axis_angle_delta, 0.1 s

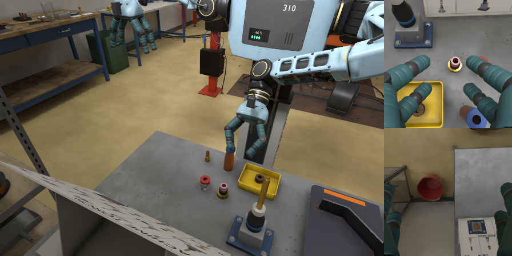R 365 -372 347, 0 0 -100, 0 100 0, 112, tips 19 -66 131, 19 66 131, -19 66 131, -19 -66 131. L 442 31 143, 71 0 -71, -1 -100 0, 38, tips 18 27 131, 19 -27 131, -19 -28 131, -19 27 131. Base. Camera 914 136 554, -71 -39 -59, -48 88 0

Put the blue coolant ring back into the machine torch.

right position: 0.0 0.0 0.0; rotation: 0.88 -0.46 0.07 0.1; thumb: 0.0 0.0 0.0; index: 0.0 0.0 0.0; middle: 0.0 0.0 0.0; ring: 0.0 0.0 0.0
left position: -3.4 -3.6 -0.9; rotation: -0.45 0.66 -0.60 0.1; gripper: 3.8; thumb: 0.0 0.0 0.0; index: 0.0 0.0 0.0; middle: 0.0 0.0 0.0; ring: 0.0 0.1 0.0
base: 0.0 0.0 0.0
